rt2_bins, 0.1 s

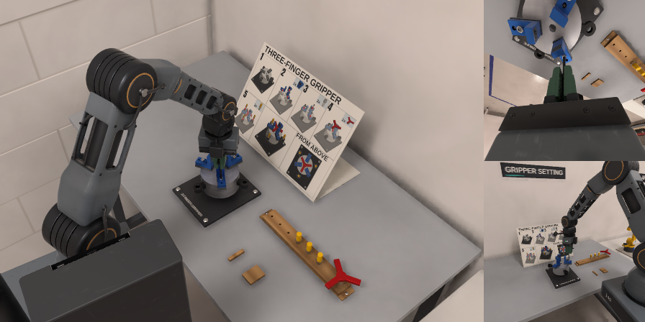R 228 -390 180, 0 0 -100, -61 -79 0, 4. Base. Camera -637 24 1162, 61 -34 -72, -49 -87 -1

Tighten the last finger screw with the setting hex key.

0 128 128 128 128 128 83 255 128 128 128
